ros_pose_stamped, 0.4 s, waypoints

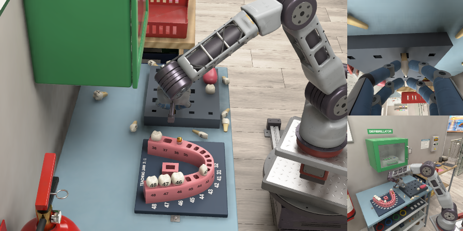R 613 -422 79, -62 -26 -74, 37 -93 1, 12, tips 18 -14 147, 18 14 147, -18 10 145, -18 -10 145. Base. Camera 1925 143 1100, -73 -32 -60, -41 91 3
pose: {position: {x: 0.6130, y: -0.4224, z: 0.0788}, orientation: {x: 0.916, y: 0.176, z: -0.353, w: 0.074}}
gripper: {position: 0.0117}
thumb: {thumb_x: 0.0183, thumb_y: -0.0140, thumb_z: 0.1470}
index: {index_x: 0.0184, index_y: 0.0137, index_z: 0.1466}
middle: {middle_x: -0.0184, middle_y: 0.0098, middle_z: 0.1454}
ring: {ring_x: -0.0184, ring_y: -0.0104, ring_z: 0.1454}
base: {forward: 0.0000, left: 0.0000, turn_left: 0.000}

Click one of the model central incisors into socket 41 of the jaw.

pose: {position: {x: 0.6119, y: -0.4224, z: 0.0785}, orientation: {x: 0.929, y: 0.178, z: -0.316, w: 0.067}}
gripper: {position: 0.0000}
thumb: {thumb_x: 0.0183, thumb_y: -0.0115, thumb_z: 0.1457}
index: {index_x: 0.0184, index_y: 0.0096, index_z: 0.1450}
middle: {middle_x: -0.0184, middle_y: 0.0097, middle_z: 0.1454}
ring: {ring_x: -0.0184, ring_y: -0.0102, ring_z: 0.1453}
